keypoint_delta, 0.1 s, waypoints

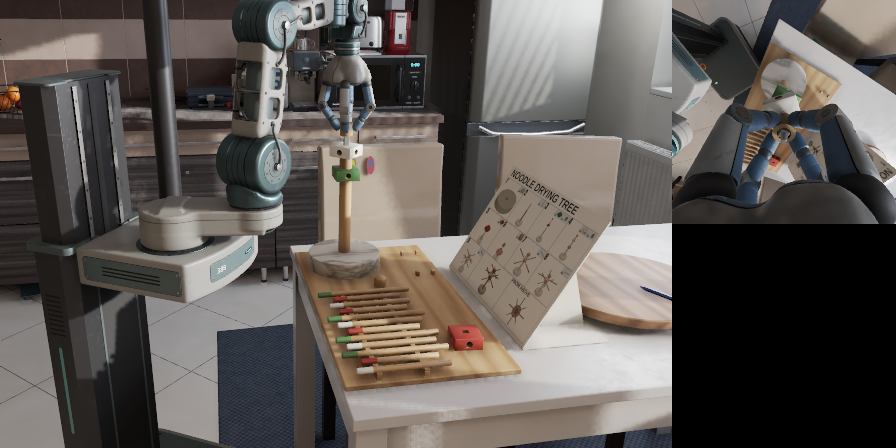R 29 316 1576, 1 100 -1, 99 -1 -11, 23, tips 0 -21 157, 21 0 157, 0 22 157, -22 0 157. Base. Camera 1439, 0 34 94, 100 -1 0

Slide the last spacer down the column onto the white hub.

R502523498512499500483500503t500512494i481499490m499479489r521499489 B500500500
